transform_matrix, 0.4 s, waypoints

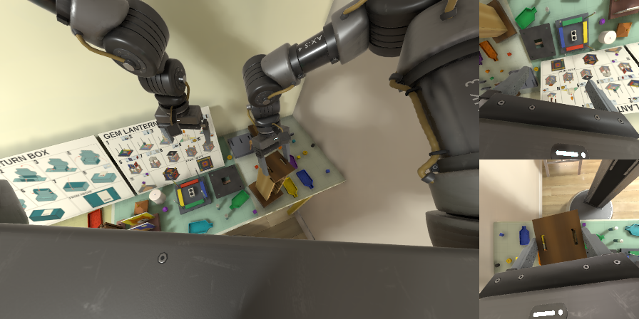R 394 -105 252, -41 -30 -86, -59 81 0, 83. L 440 181 310, 0 0 -100, 0 100 0, 110. Base. Camera 119 3 711, 53 3 -85, 5 -100 0
right matrix: -0.698 -0.590 -0.406 0.394 -0.510 0.807 -0.296 -0.105 0.503 0.001 -0.865 0.252; gripper: 0.083
left matrix: -1.000 -0.003 -0.001 0.440 -0.003 1.000 0.001 0.181 0.001 0.001 -1.000 0.310; gripper: 0.110
base: 0.000 0.000 0.000

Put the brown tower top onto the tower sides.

right matrix: -0.702 -0.590 -0.399 0.394 -0.510 0.807 -0.296 -0.104 0.497 -0.004 -0.868 0.247; gripper: 0.073
